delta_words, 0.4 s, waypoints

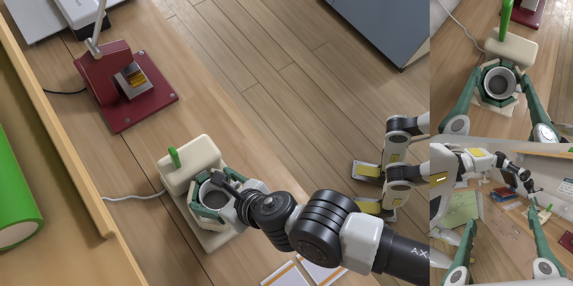R 409 469 683, -8 29 -95, -97 -26 1, 124. L -8 742 210, -46 78 42, 68 0 73, 98. Camera 869, -1 91 41, 100 1 0

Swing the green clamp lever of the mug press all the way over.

R right 0 L up 8 tipaway 0 close 3
